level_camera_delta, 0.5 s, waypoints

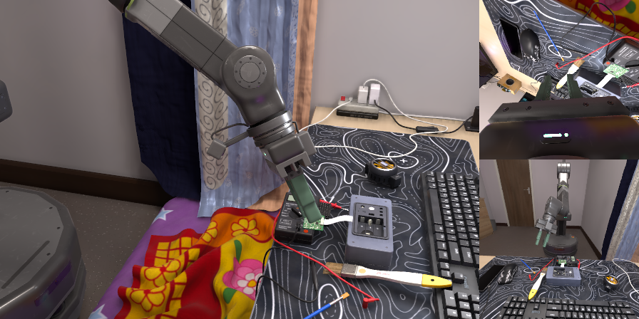R 102 431 575, 42 84 -36, -9 43 90, 31. Camera 1021, 0 51 86, 100 1 0

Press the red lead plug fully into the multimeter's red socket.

R583563437544536461493
